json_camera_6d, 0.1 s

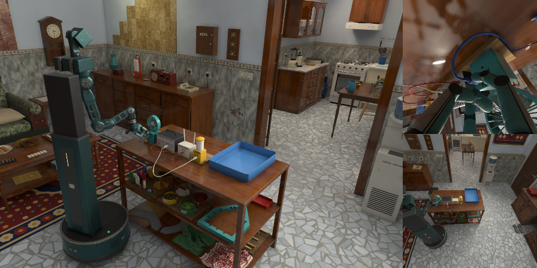R -452 24 2366, 55 64 53, 37 -76 53, 20, tips 0 30 106, 11 6 149, -11 7 150. Base. Camera 1040, 3 -92 -39
{"arm": {"position": [-0.452, 0.024, 2.366], "rotation": [-0.747, 0.099, 0.657, 0.367, -0.762, 0.533], "gripper": 0.020, "thumb": [0.000, 0.030, 0.106], "index": [0.011, 0.006, 0.149], "middle": [-0.011, 0.007, 0.150]}, "base": [0.000, 0.000, 0.000]}

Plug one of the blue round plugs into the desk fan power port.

{"arm": {"position": [-0.453, 0.024, 2.366], "rotation": [-0.746, 0.099, 0.659, 0.368, -0.762, 0.532], "gripper": 0.022, "thumb": [0.000, 0.030, 0.106], "index": [-0.013, -0.007, 0.131], "middle": [0.012, -0.007, 0.131]}, "base": [0.000, 0.000, 0.000]}
